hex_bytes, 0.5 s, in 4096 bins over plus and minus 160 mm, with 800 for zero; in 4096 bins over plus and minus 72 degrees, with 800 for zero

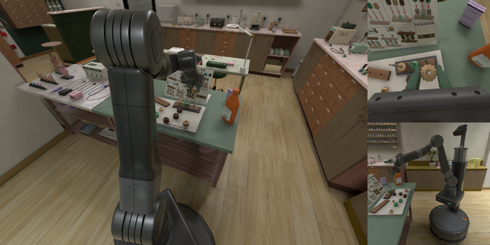R 62 408 711, 20 87 45, 91 0 -41, 33. Base. Head -32 43. Camera 594, 0 68 73, 100 0 0

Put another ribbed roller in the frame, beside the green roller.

91079795B8258007ABCA7800800800800800
